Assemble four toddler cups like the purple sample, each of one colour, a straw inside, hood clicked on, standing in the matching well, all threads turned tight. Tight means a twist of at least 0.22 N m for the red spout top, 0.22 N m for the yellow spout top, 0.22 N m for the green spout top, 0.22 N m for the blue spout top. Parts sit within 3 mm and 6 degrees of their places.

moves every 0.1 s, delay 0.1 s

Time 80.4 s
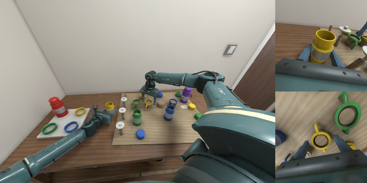C535 R518615384500600500415500552082e572546335 L450618367525531592597500474057e404578253 E465534

hold
R500499500500500501460
R500499500500500501460
R500500500500500500460
R499500500500500500460
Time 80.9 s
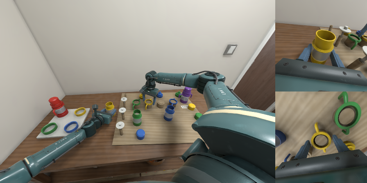C535 R518615384499600500415500552069e573546334 L450618367525531592597500474057e404578253 E465534

R500500500500500500460
R500500500500500500490
R500496500500500500490
R500487500500500500490
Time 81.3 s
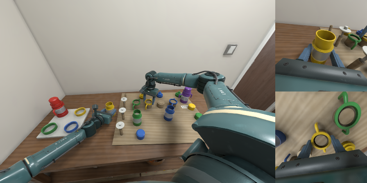C535 R518615384500600500415500552061e573546334 L450618367525531592597500474057e404578253 E465534

R495475499
R486465496500499500500
R475463493500498500500
R465467491500497500500
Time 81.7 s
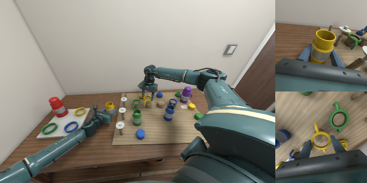C535 R514603383499600500414499551061e572543335 L450618367525531592597500474057e404578253 E465534

R460474489500497500500
R457479488500497500500e470489510
R455482488500497500500
R454485488500497500500
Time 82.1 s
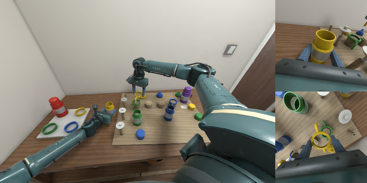C535 R496592378500600500412500547061e562539338 L450618367525531592597500474057e404579253 E465534

R453488487500497501500
R453489487500497501500
R453491487500496500500
R452495487500496500500
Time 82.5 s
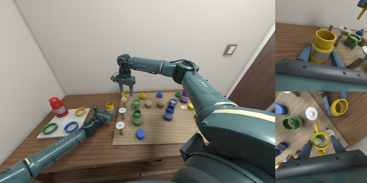C535 R476587373499600500410499543061e546537341 L450618367525531592597500474057e404579253 E465534

R452501487500497500500
R453509487500497500500
R460518489500497500500
R471528492
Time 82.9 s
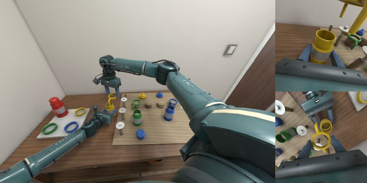C535 R455589367500600500408500538061e527537340 L450618367525531592597500474057e404579253 E465534

R483530496501499501500
R492523498
R498512500
R500505500
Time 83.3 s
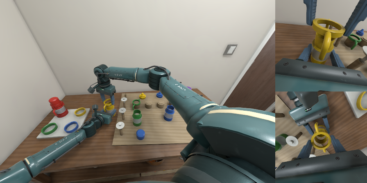C535 R449600365499600500407499537061e519542339 L450618367525531592597500474057e404579253 E465534

hold
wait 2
R501500501
R501502501
R501504501
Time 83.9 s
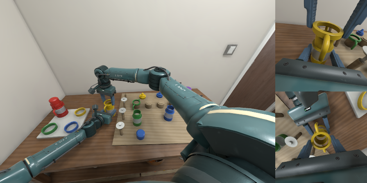C535 R449600366499600500407499537061e519542339 L450618367525531592597500474057e404579253 E465534

R501505501
R500506500
R500506500
R500506500
